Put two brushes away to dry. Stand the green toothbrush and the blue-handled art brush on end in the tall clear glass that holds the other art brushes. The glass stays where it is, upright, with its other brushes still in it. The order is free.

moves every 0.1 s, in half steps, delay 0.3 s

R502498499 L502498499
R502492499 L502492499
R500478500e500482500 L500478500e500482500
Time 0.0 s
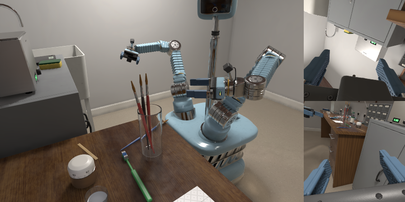C526 R458576559502507400407463496094e535576633 L529576432405507530470507405094e632564479

R500460500e500464500 L500462500e500464500
R502448499e500452500 L502448499e500454500
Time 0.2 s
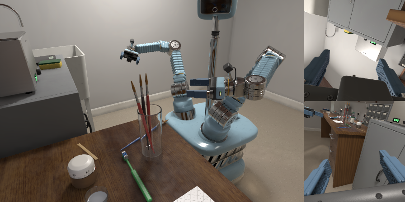C526 R458576559502507400407463496094e535576633 L529576432405507530470507405094e632564479

R502446499e501454497 L502446499e501456502
R502448499e499456498 L501450502e501458502
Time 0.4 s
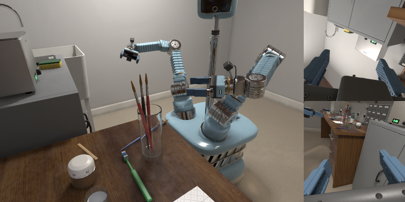C526 R458572559502507400407463496094e535572633 L529572432405507530470507405094e632561479

R500452500e500456500 L500454500e500456500
R500462500e499458503 L502462499e500456500
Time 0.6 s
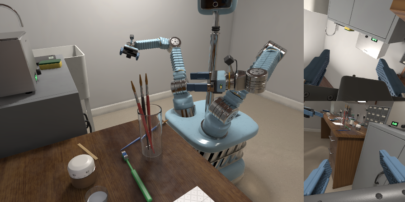C526 R458567559502507400407463496094e535568633 L529567432405507530470507405094e632556479

R502480499e500470504 L502480499e499468498
R502492499
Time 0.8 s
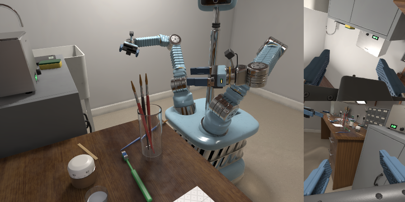C526 R458562559502507400407463496094e535563632 L529562432405507530470507405094e632551479

hold
hold
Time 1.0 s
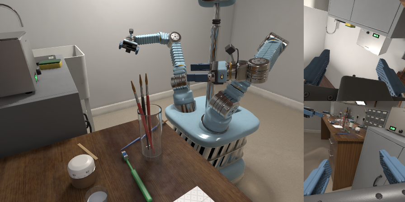C526 R458560559502507400407463496094e535560633 L529560432405507530470507405094e632548479

hold
hold
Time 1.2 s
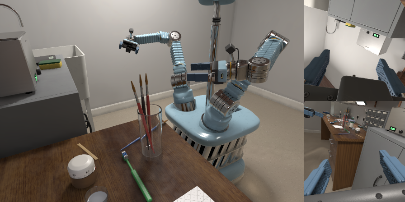C526 R458560559502507400407463496094e535559633 L529560432405507530470507405094e632547479

L496500495501496497460
L491504489502492495460
L481510482502484488461
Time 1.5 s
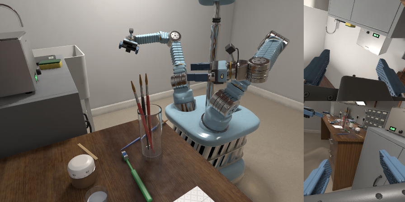C526 R458560559502507400407463496094e535559633 L529560432405507530470507405094e632547479

L474514474502478484500
L467518469502472480500
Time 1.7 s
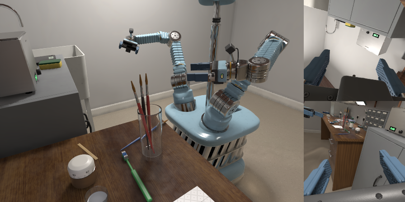C526 R458560559502507400407463496094e535559633 L529560432405508529472508404081e631547479

L463522466504468479500
L463524464503466477500
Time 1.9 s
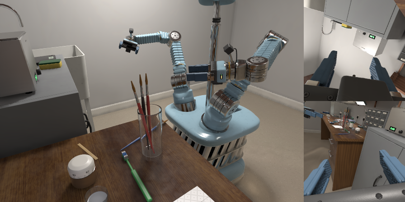C526 R458560559502507400407463496094e535559633 L526562430403512523478510403053e630546480

L463524464503468477500
L464524461503468477500
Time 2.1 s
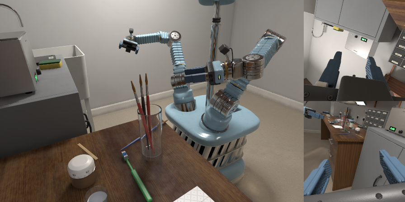C526 R458560559502507400407463496094e535559633 L523564426403519513489512401050e627545482

L464524461505466476500
L466522462505466476500
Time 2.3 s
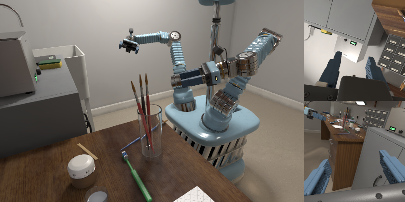C526 R458560559502507400407463496094e535559633 L519567423404527502501513401050e624543484

L467522464503466477500
L467522464503466477500
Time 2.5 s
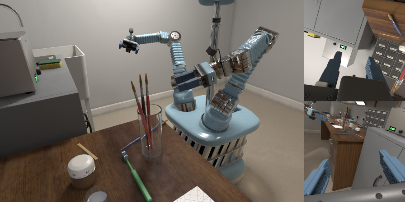C526 R458560559502507400407463496094e535559633 L515569419407535492513514402050e619541485

L467524464503468477500
L467524464503468477500
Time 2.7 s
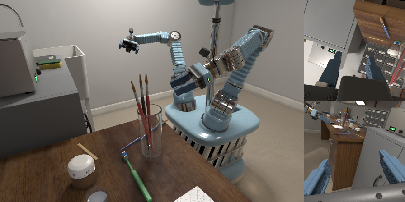C526 R458560559502507400407463496094e535559633 L510572414413545480529513405050e614539486

L470524465503468477500
L470528467503468477500
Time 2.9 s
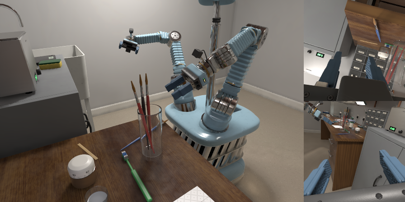C526 R458560559502507400407463496094e535559633 L507574412418551473538512408050e607537487

L472536466504470479500e392496523
L476546469503472481500e387502525
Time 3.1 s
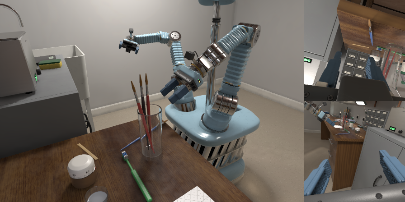C526 R458560559502507400407463496094e535559633 L503578407428559463551508415050e598535489

L479552472502476484500e390510524
L487544480502484488500e416512517
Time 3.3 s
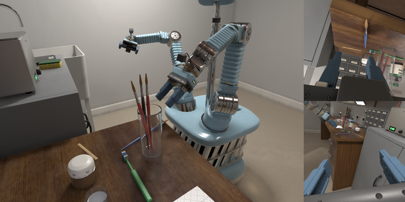C526 R458560559502507400407463496094e535559633 L501580405435563458559506419050e587534491

L494532487501490493500e446510511
L499514494e474506505
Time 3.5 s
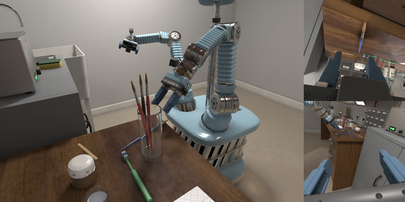C526 R458560559502507400407463496094e535559633 L498586402444568453566502425050e576535493

Le490502502
hold
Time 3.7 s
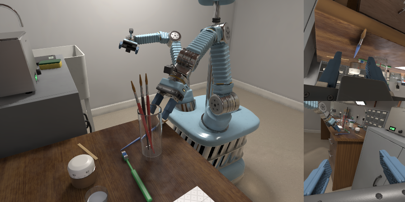C526 R458560559502507400407463496094e535559633 L496590400449570450570500429050e570536494

hold
hold
